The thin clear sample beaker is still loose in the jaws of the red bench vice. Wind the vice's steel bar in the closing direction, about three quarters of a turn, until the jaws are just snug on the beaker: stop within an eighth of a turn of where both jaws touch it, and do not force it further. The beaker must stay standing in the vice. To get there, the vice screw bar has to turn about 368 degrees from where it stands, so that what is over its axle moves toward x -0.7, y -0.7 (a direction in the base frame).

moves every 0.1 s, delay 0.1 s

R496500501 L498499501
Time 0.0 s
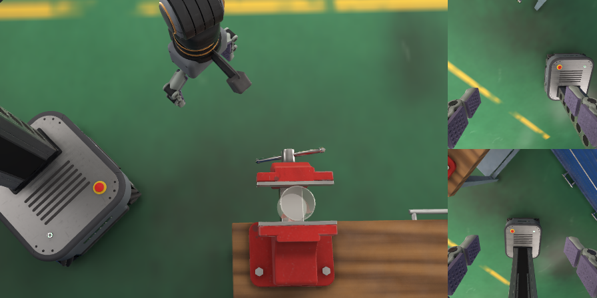C576 R451653215500600500430500429106e377618244 L490679327500600500430500429106e444632393

L499500501499500500500
L503501499496500502500
L511505497490501504500
L521510495482502507500
L529518493475502509500
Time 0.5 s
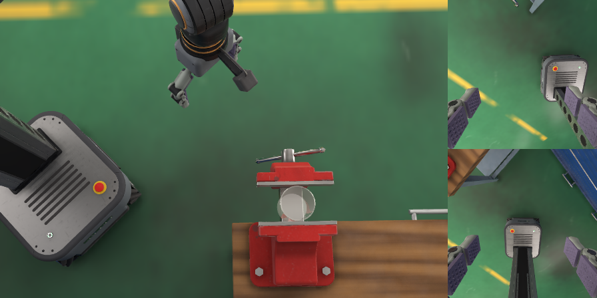C576 R451653215500600500430500429106e377617244 L493680326497600493430493429106e444634393

R498500501 L536526493469501510500
L539535494466500509500
L538543495465499508500
R496499500 L534550496466498506500
L527553496469496505500
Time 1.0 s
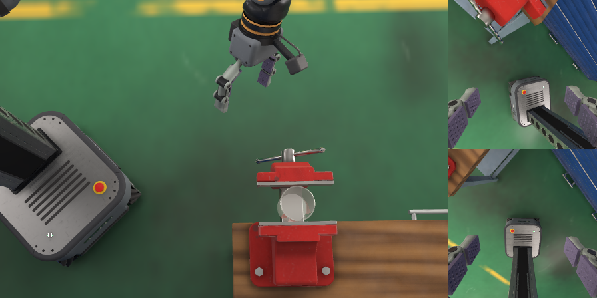C576 R451653215500600500430500429106e378618244 L509693323482584449433451444106e448655391

L519551496475495504500
L512544497481495502500
L505531497488496501500
L501516498
hold
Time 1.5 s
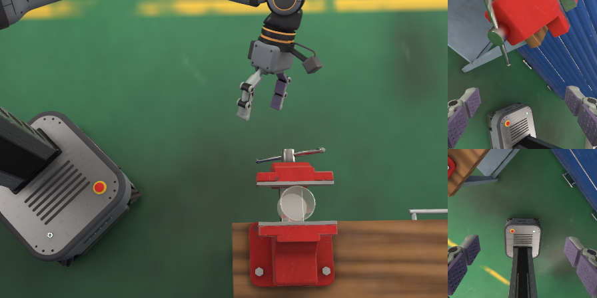C576 R451653215500600500430500429106e377618244 L517713321481561423439431460106e448675384

hold
hold
hold
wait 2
L496498501
L495497501
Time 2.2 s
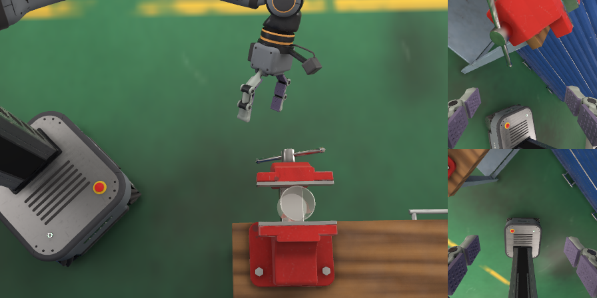C576 R451653215500600500430500429106e377618244 L517713321482562423439432459106e447676384

hold
hold
hold
hold
L498502494500499500460
L498505489500497501460
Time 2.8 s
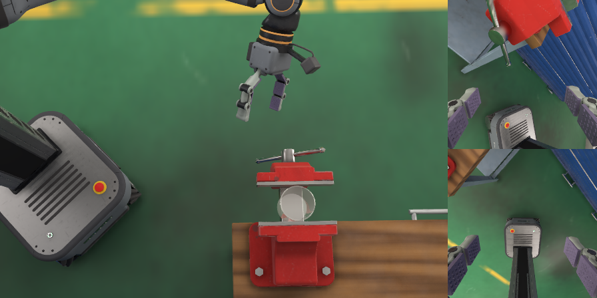C576 R451653215500600500430500429106e378618244 L516713322482562423439432459106e447675385

L498508484500494501460
L498508483500492501460
L498508482500490502460
L498506483500489502460
L498506483501488502460
